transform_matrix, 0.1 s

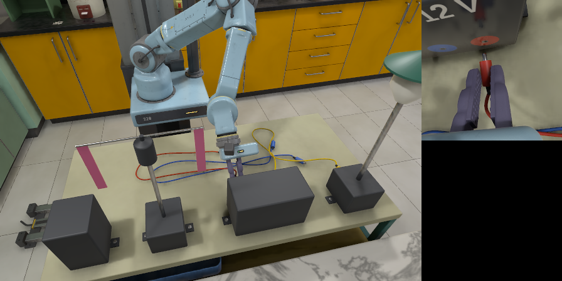R 606 199 56, 69 2 -73, 3 -100 0, 12. Base. Camera 1054 58 631, -72 12 -68, 20 98 -3
matrix: 0.726 0.033 0.687 0.606 0.024 -0.999 0.023 0.199 0.687 0.000 -0.726 0.056; gripper: 0.012
base: 0.000 0.000 0.000

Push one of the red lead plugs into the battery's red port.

matrix: 0.726 0.011 0.687 0.612 0.008 -1.000 0.008 0.199 0.687 -0.001 -0.726 0.052; gripper: 0.000
